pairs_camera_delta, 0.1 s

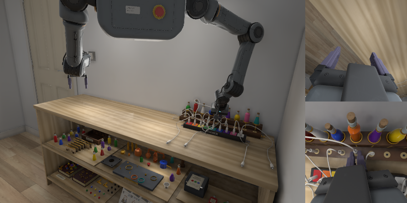R 410 106 1155, 16 63 76, 94 12 -30, 10. L -519 -104 1285, -3 96 28, 98 -3 21, 94. Base. Camera 479, 3 -96 -28

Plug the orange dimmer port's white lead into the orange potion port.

R: position x=-1 y=+6 z=+2 rotation rx=+0.0 ry=-0.1 rz=+0.1 grip=-10 | L: position x=+0 y=+0 z=+0 | base forward=+0 left=+0 turn_left=+0.0
